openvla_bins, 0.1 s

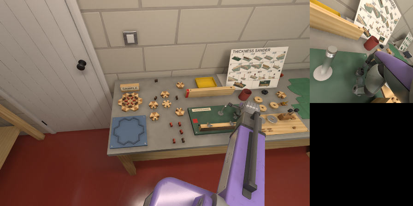R 538 73 948, -1 61 80, 60 -63 49, 16, tips 17 23 104, 17 73 105, 6 36 86, -9 31 78, -18 32 70. Base. Camera 831, 0 -61 -80

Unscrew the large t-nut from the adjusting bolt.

128 128 128 128 153 159 45 128 128 128 128 128 128 128 128 128 128 128 128 128 128 128 128 128 128
